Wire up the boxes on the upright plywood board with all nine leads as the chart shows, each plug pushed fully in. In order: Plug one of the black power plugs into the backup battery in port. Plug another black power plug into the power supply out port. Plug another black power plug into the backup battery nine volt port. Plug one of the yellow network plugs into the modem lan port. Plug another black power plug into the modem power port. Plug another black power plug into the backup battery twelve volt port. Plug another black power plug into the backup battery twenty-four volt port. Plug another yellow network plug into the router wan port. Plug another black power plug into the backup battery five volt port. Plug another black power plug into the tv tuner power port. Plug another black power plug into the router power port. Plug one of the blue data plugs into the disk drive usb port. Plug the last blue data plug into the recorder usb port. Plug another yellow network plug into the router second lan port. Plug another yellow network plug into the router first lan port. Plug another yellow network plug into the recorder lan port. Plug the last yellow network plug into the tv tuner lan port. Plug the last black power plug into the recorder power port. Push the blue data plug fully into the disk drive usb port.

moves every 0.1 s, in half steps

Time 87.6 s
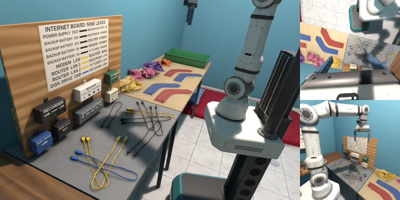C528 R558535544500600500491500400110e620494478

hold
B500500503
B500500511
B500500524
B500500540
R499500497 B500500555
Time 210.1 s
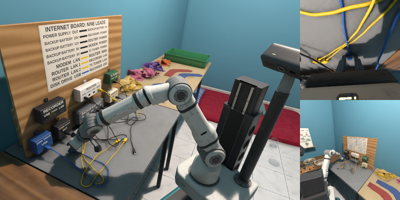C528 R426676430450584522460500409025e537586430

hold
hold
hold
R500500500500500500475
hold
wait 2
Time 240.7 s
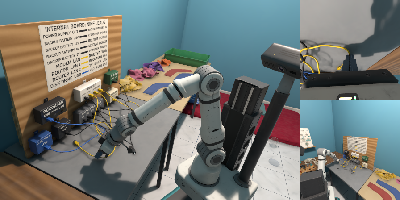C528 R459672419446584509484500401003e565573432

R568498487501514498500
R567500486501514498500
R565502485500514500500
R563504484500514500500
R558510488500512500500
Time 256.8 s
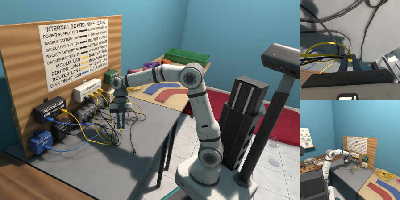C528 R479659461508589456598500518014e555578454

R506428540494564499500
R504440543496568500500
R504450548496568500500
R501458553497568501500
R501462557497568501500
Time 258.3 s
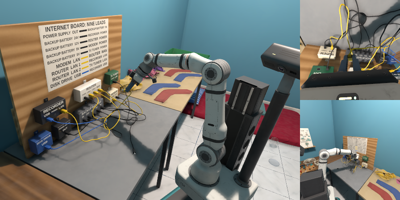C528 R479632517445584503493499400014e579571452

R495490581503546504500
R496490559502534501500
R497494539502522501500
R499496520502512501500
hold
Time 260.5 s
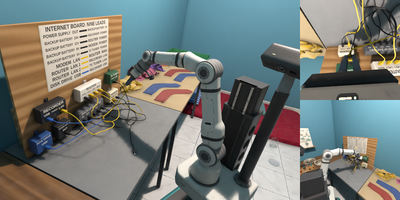C528 R477631536447583519466499406014e573573460

R495502543502508501500
R493502542500508500500
R485504537500506500500
R477504531
R472506526
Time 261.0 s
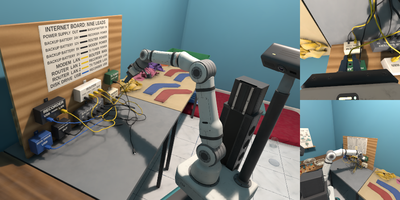C528 R474632546448583522460499408014e568576466

R470506522
R476506515
R485504508
R492500502
hold
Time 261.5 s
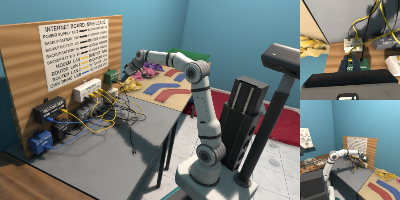C528 R468633549448583522460499408014e563579470

hold
hold
hold
hold
hold
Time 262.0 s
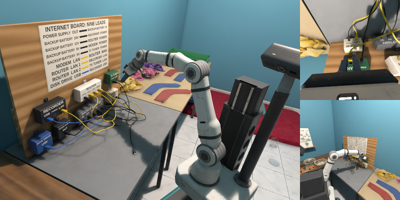C528 R468633549448583522460499408014e563579470

hold
hold
hold
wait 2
R492498507500502500500
R484496509
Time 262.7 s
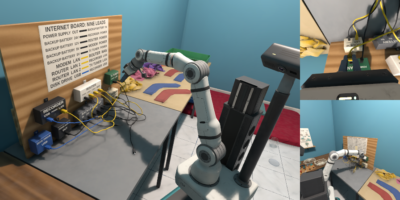C528 R467633550448583522460499409014e563579471

R481498510
R485498508502500501500
R487498507
R487500507
R487500507
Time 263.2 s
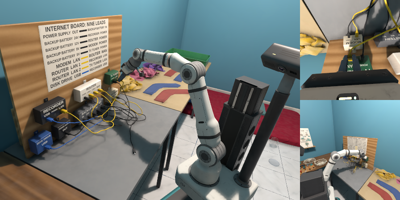C528 R463632551448583522460499408014e560581473

R484500509
R482500508
R481500510
R482500508
hold
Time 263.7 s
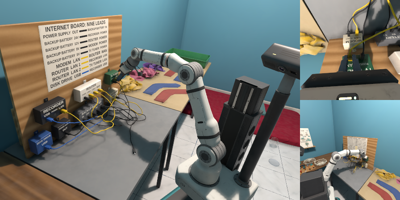C528 R461632552449583522460500408014e557583475

R494500503
R497500501
R499500502
hold
hold
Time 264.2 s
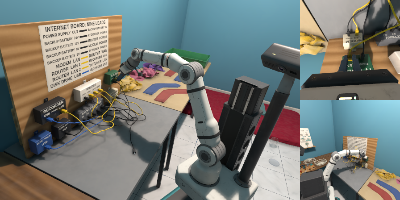C528 R461633552448582523460500409014e558582474

hold
hold
R499500502500500500510
R499500502500500500507
hold
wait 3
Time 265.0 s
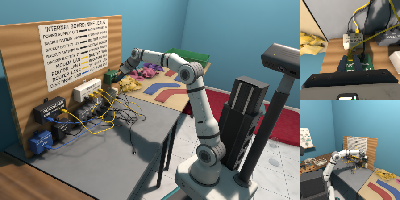C528 R461633553448582522460500409021e558582475

R504494497
R509484496
R521474486500498500500
R535464473500494500500
R545466449500480500500
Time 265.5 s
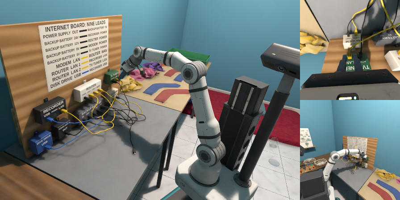C528 R466628549448582522461500408021e562580471

R545480424500464500500
R539500405498450499500
R533518393498440499500
R529534391498436499500
R527540390498436499500
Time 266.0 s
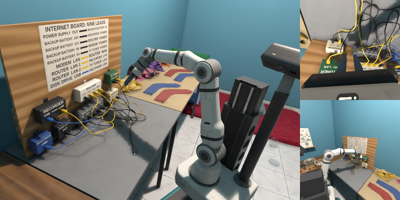C528 R476629525444582496506500400021e573573461

R527544390501436498500
R526546389501434498500
R527546390498434499500
R526546392498436499500
R527544390499436497500
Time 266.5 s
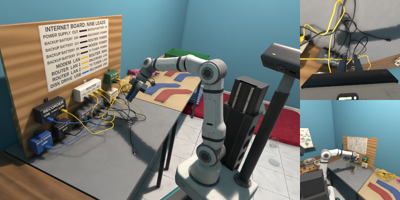C528 R484641496455583466561500421021e577571455

R527544390499436497500
R526546392500436500500
R526546392500436500500
R526546392501436498500
R526544392501436498500
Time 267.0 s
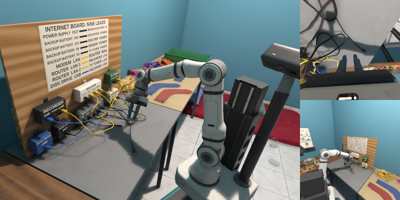C528 R491653467482584448595500468021e575571451

R527544394500438500500
R527542399498440499500
R522534417498450499500
R514524440500466500500
R509514466500480500500
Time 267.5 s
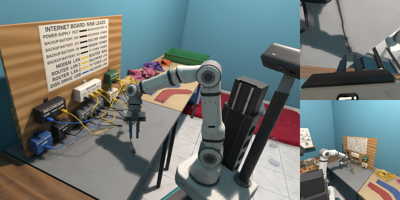C528 R498663443509584446599500516021e570572447

hold
hold
R500498500
hold
R500500500
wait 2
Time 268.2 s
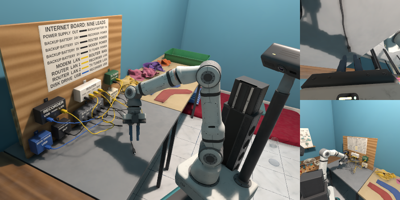C528 R498664441511584446598500519021e570572447

R500514496500496500500
R499532488500492500500
R501546482500490500500
R501550480500490500500
R502540483
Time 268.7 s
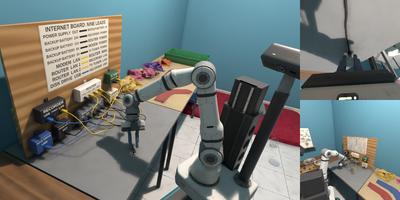C528 R498674437515584447596500527021e565573447

R501526489
R503510495
R501504498
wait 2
R500500500500500500479
hold
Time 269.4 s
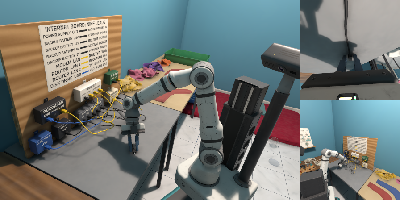C528 R499676436514584447596500526021e563574447

hold
hold
hold
hold
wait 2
R500486500
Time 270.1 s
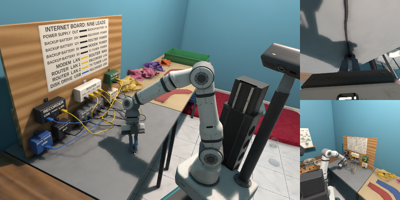C528 R499676436514584447596500526011e563574447

R500470500500502500500
R496448500502512501500
R489432499500524500500
R483424498500542500500
R477424497500558500500
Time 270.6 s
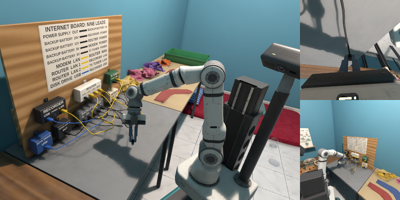C528 R496660436501584446600500503011e573571445

R472426497500566500500
R466430495500568500500
R459438492500568500500
R452444488500568500500
R445450484499568502500
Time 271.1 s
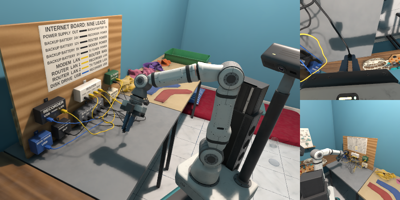C528 R485643434469584456582500443011e589569440

R441454484499568502500
R441456484500568500500
R438458485500570500500
R429462485500570500500
R421468487499568502500
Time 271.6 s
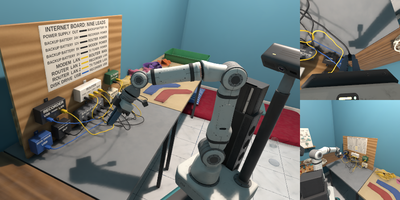C528 R468632430449584483532500405011e590569439

R411474488499568502500
R408476489500568500500
R406484493500562500500
R408490498501554503500
R409496505501544503500
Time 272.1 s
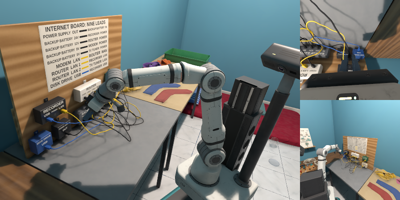C528 R443627428448584513477501403011e568572435

R409504508500532500500
R413512515500524500500
R420516518499516502500
R429520523499510502500
R441522525
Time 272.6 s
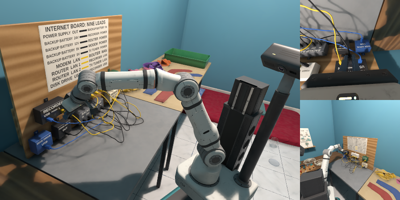C528 R421631432451585521460500408011e544582432

R456520519
R473512513
R487504507
R496500503
hold
hold
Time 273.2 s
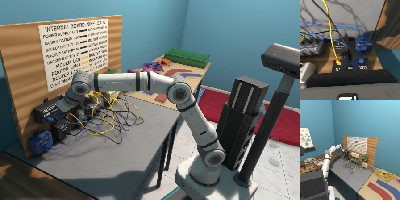C528 R416633434450584521461500408011e537586433

hold
R494496503502500501500
R486496509501502503500
R484498509
R485498508
R486498506
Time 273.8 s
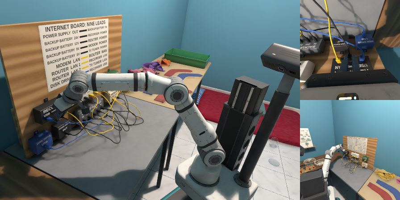C528 R413633436450584522460500408011e535588433

R485500508
R482498508
R479498509
R482500508
hold
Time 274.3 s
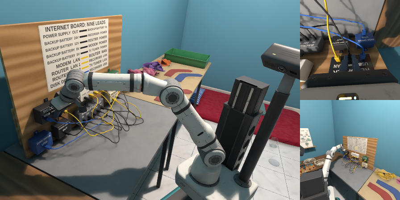C528 R411633437451584522460500408011e531591433

R494500503
R497498501
R499498502
hold
hold
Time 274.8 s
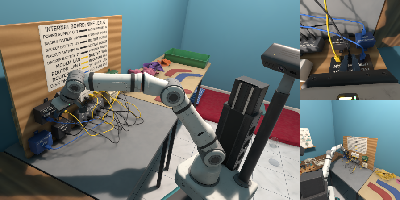C528 R411633437450584522460500408011e532590433

R500498500502500501514
hold
hold
hold
R500500500
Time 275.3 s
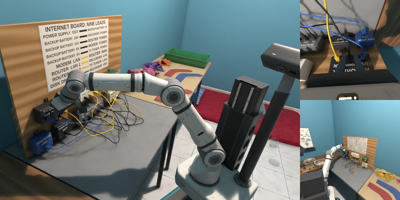C528 R410632437450583523460501408025e532590433

hold
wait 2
R503496499
R508486498
R519474485
R532464470501500503500
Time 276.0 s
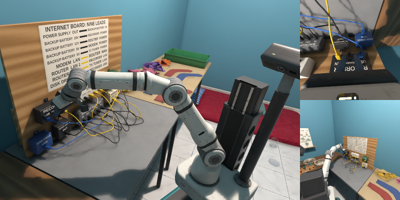C528 R413629435449583523460500408025e534589433

R541466449502498505500
R542476430502498508500
R536498415504500509500
R528524410505500512500
R516546420505500512500
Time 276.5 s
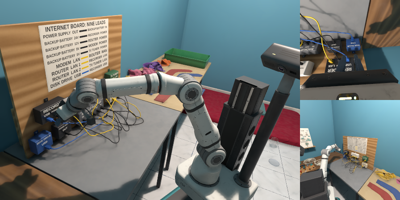C528 R423628415442577525461500408025e545582426

R507560436506500514500
R497574460506500514500
R487582486505500512500
R476580510504498509500
R469568524502498508500
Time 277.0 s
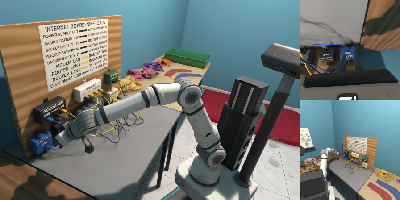C528 R419648409434569529461500408025e544584422

R463552530
R458540532
R463528530
R473518522
R486508513
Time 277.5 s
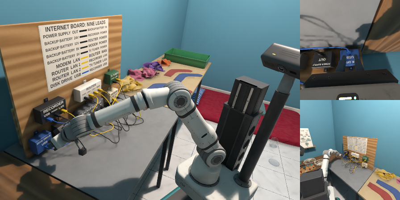C528 R410657416433568528461500408025e535589423

R494504506
hold
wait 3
R495504502
R489510503
R485516508
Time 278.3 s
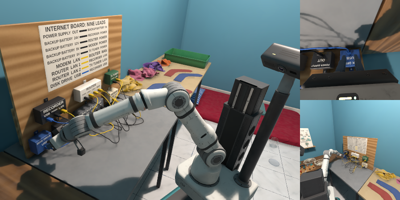C528 R409658417433568528461500408025e534590423

R482518508502502501500
R478522511
R479522509
R484516509
R488510505
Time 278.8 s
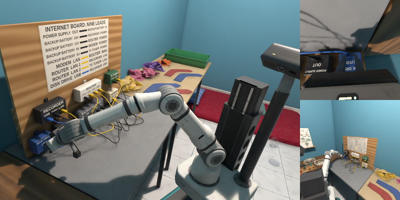C528 R404663419433568530460500408025e528594423

R494506503
hold
hold
hold
R500500500500500500475
hold
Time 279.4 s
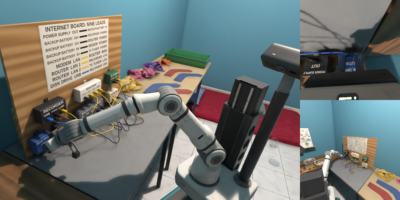C528 R403664420433568530460500408024e528595423

hold
hold
hold
hold
hold
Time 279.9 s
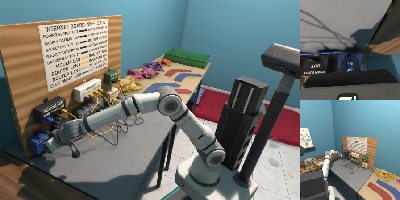C528 R403664420433568530460501408015e528595423

hold
hold
hold
hold
R496498500
R493498501499500502500
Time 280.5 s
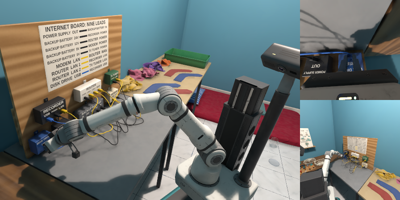C528 R403664420433568530460501408015e527595423

R489498503
R486498504
hold
hold
R492498502
R496498500
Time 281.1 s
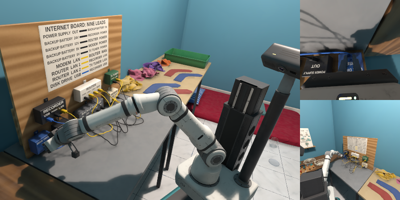C528 R403664420434569530460500409015e527596423

R497498501
hold
hold
R497498501501498503510
R497498501501498503509
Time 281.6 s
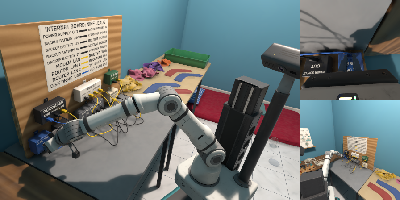C528 R403664420433568529460500408015e527595423

hold
R498500499500500500500
hold
R500500500
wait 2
R503498499
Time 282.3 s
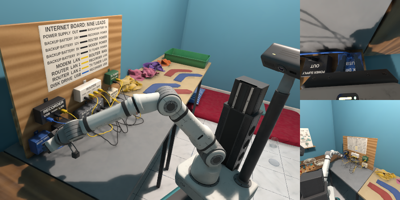C528 R402664420432568529460500408024e527595423

R505494498
R512486495
R518480492
R524478490
R524476490
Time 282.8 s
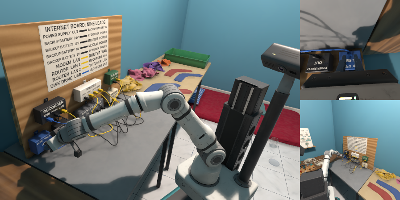C528 R406660418432567529461500408024e531592423

R521480491
R514484494
R508492498
R504496497
R501498498
